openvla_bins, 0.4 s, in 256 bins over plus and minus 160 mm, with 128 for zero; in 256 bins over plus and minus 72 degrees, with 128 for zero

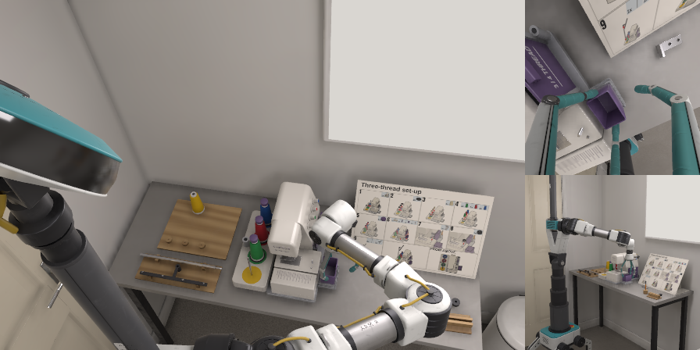R 239 304 1599, 7 64 77, 28 73 -63, 83, tips 0 -39 200, 48 28 200, -39 30 201. Base. Camera 2281, -9 -63 -77

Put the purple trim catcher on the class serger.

128 128 129 128 128 128 98 128 128 128 128 128 128 128 128 128 128 128 128
